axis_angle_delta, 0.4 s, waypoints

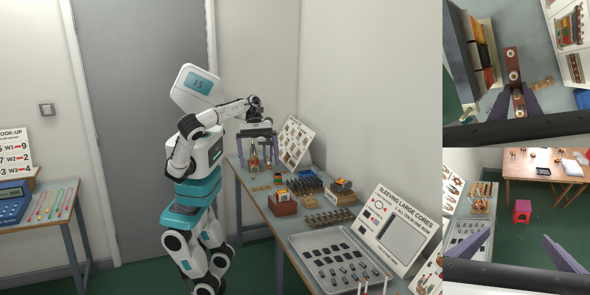R 429 -257 466, 27 -58 -77, -91 -42 0, 128. L 274 587 87, 0 0 -100, 95 32 0, 29. Base. Camera 728 -1478 1060, -33 86 -38, 94 33 -5

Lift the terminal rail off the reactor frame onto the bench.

right position: 0.0 0.0 0.0
left position: 0.4 -0.2 -3.0; rotation: 0.47 -0.88 -0.11 0.1; gripper: 0.0
base: 0.0 0.0 0.0
